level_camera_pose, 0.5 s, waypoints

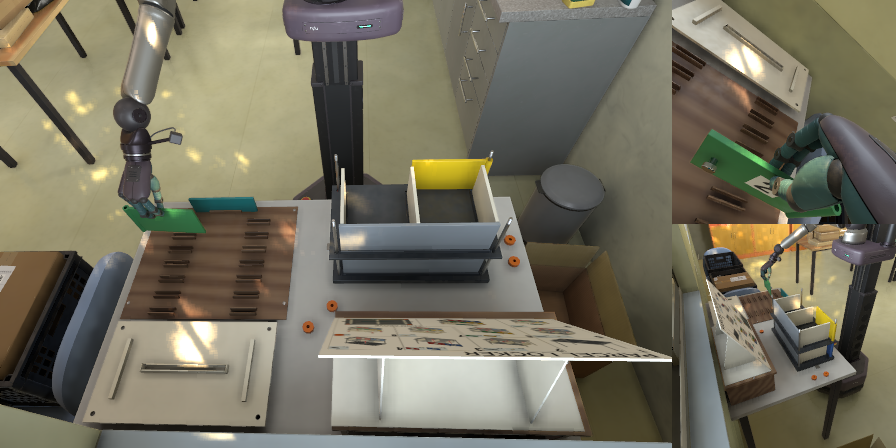R -498 763 600, 0 100 0, -13 0 -99, 3, tips 15 37 124, 24 55 126, 7 55 126, -10 40 59, -21 40 54. Base. Camera 917, -5 82 57, 100 6 0
R375691400500600500487500401003t500500500i500500500m500500500r500500500l500500500 B500500500

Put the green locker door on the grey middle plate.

R394661402499600500488500401000t502514495i499494498m499494497r500501497l500501498
